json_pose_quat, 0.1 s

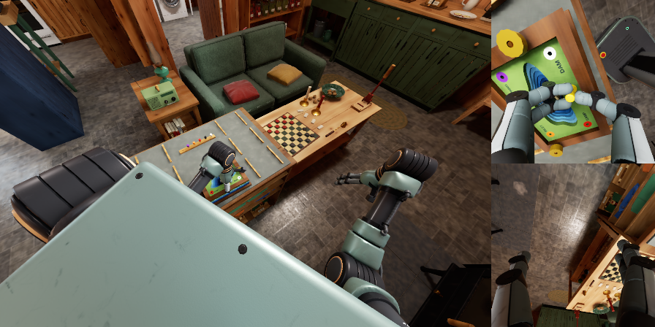R 544 -196 176, 16 0 -99, 0 100 0, 126, tips 0 -75 146, 12 74 147, -12 74 147. L 337 273 70, -1 0 -100, -81 -59 1, 2, tips 0 10 129, 12 -9 130, -12 -9 130. Base. Head 32 58. Camera 111 37 757, 45 28 -85, 53 -85 0
{"right": {"position": [0.544, -0.196, 0.176], "rotation": [0.078, 0.000, 0.997, 0.001], "gripper": 0.126, "thumb": [0.000, -0.075, 0.146], "index": [0.012, 0.074, 0.147], "middle": [-0.012, 0.074, 0.147]}, "left": {"position": [0.337, 0.273, 0.070], "rotation": [0.003, 0.892, -0.452, -0.003], "gripper": 0.002, "thumb": [0.000, 0.010, 0.129], "index": [0.012, -0.009, 0.130], "middle": [-0.012, -0.009, 0.130]}, "base": [0.000, 0.000, 0.000], "head": [0.560, 1.014]}

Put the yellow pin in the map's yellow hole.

{"left": {"position": [0.336, 0.273, 0.069], "gripper": 0.005, "thumb": [0.000, 0.013, 0.129], "index": [0.012, -0.012, 0.130], "middle": [-0.012, -0.012, 0.130]}}
